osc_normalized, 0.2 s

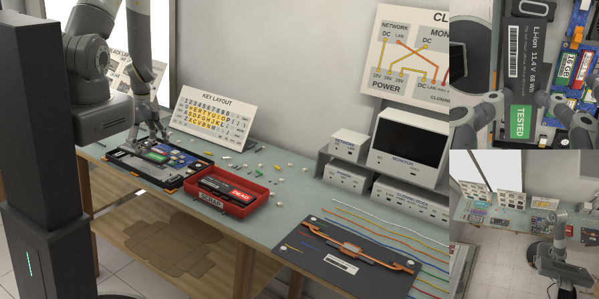R 375 122 92, 0 0 -100, 100 7 0, 30, tips 0 -28 176, 30 94 176, 0 26 179, -30 95 177. Base. Camera -566 -876 768, 74 50 -45, 59 -81 6

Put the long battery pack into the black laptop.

[-0.026, -0.073, -0.096, 0.004, 0.001, -0.119, 0.79, 0.000, 0.000, 0.000, 0.000, 0.000, 0.000, 0.000, 0.000, 0.000, 0.000, 0.000, 0.000, 0.000, 0.000, 0.000]
